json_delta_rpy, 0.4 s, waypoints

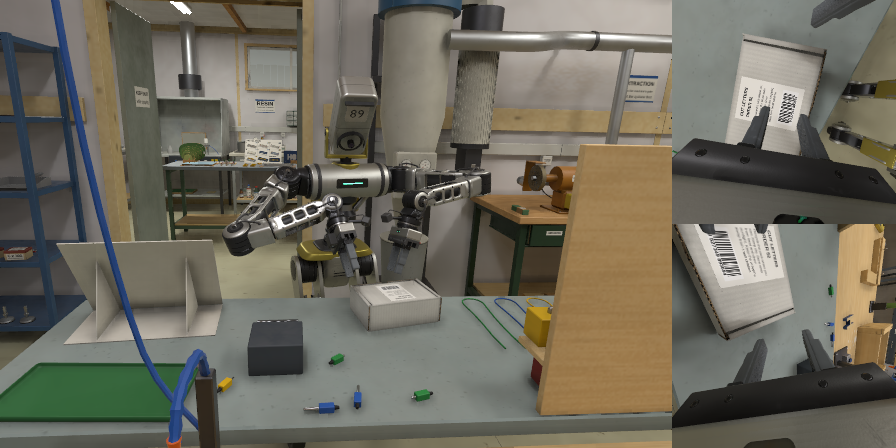R 419 -121 144, 67 6 -74, 74 -3 67, 50. L 418 15 133, 15 -35 -93, -98 4 -17, 39. Base. Camera 1406 -537 550, -91 34 -25, 34 94 2

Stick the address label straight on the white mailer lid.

{"right": {"position": {"x": 0.2, "y": 0.2, "z": -0.2}}, "left": {"position": {"x": 13.8, "y": 69.0, "z": 58.8}, "rotation": {"roll": -0.1, "pitch": 0.0, "yaw": -0.1}, "grip": 0.55}}
